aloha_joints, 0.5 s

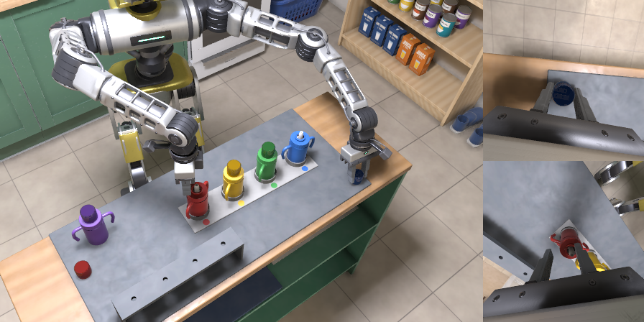R joints 115 1 -125 62 -51 75 152, 527 -15 172, 0 0 -100, -97 25 0, 43. L joints 81 56 -94 51 -88 64 5, 559 509 32, 24 4 -97, 16 -99 0, 38. Torso joints 391. Base. Camera 1234 -151 1185, -57 23 -79, 33 94 4
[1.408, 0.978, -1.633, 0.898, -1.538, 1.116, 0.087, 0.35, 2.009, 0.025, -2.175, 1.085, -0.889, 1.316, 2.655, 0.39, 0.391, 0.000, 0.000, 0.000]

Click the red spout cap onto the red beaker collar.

[1.425, 0.986, -1.630, 0.911, -1.542, 1.134, 0.090, 0.25, 2.001, 0.343, -2.183, 1.169, -1.075, 1.329, 1.915, 0.49, 0.391, 0.000, 0.000, 0.000]
